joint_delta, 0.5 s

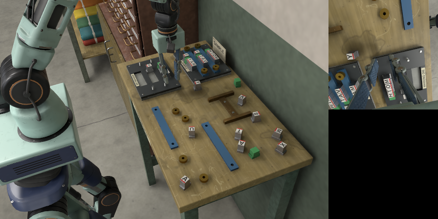R joints -3 34 22 110 -19 40 -54, 459 170 936, -1 1 -100, -100 -2 1, 30. Torso joints 409. Base. Camera 182 -706 1622, 19 71 -68, 94 -34 -9

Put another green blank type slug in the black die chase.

R650506498488501508341500 B500500500
